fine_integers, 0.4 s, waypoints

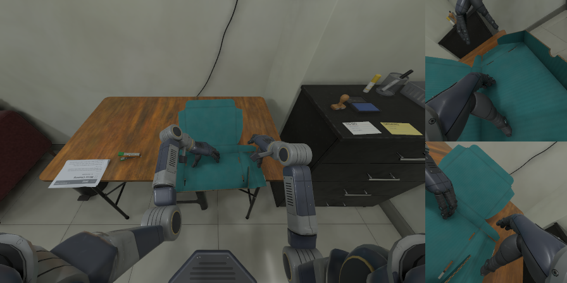R 524 -184 102, 19 8 -98, 96 19 20, 96, tips 15 -12 123, 21 104 125, 4 106 125, -13 107 121, -28 105 102. L 531 33 14, -2 -6 -100, -23 97 -5, 96, tips 15 15 121, 21 -105 124, 4 -107 125, -13 -107 121, -28 -105 102. Base. Head 0 48. Camera 108 -1 639, 67 0 -74, 0 -100 0
52402,-18429,10169,19202,23473,2721,9600,1535,-1225,12300,2081,10409,12476,380,10621,12529,-1278,10696,12146,-2817,10465,10205,53122,3297,1390,3602,-30884,883,9600,1538,1462,12101,2080,-10534,12375,411,-10703,12502,-1263,-10673,12131,-2796,-10463,10205,0,0,0,5,8383

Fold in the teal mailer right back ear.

55813,-21174,10408,19947,25199,-1315,9600,1565,-1179,12354,2082,10613,12464,386,10592,12523,-1273,10671,12133,-2845,10410,10277,52967,3482,209,3560,-30741,617,9600,1139,1564,12000,2084,-10500,12398,213,-10697,12604,-1268,-10691,12126,-2791,-10468,10172,-3,0,-1,-21,8390
